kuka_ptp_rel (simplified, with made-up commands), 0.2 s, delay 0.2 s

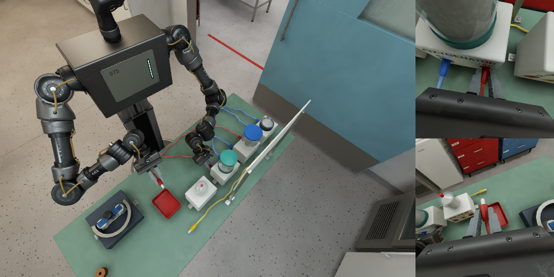R joints 41 31 -74 137 8 -108 -109, 458 -146 246, 73 -4 -69, -6 -100 0, 16. L joints 28 21 -59 101 -38 -86 -79, 499 133 48, 55 14 -82, 11 -99 -10, 16. Torso joints 907. Base. Camera 768 -185 1077, -35 36 -87, 64 77 6

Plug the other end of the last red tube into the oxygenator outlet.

R: PTP_REL {A1 0.13, A2 -0.11, A3 -0.20, A4 0.19, A5 -0.45, A6 -0.32, A7 0.55}
R: GRIP(0.0)
L: PTP_REL {A1 -1.84, A2 0.76, A3 1.67, A4 2.21, A5 -0.35, A6 0.47, A7 0.09}
L: GRIP(0.0)
SET_base({forward 0.4, left 0.0, turn_left -0.02})
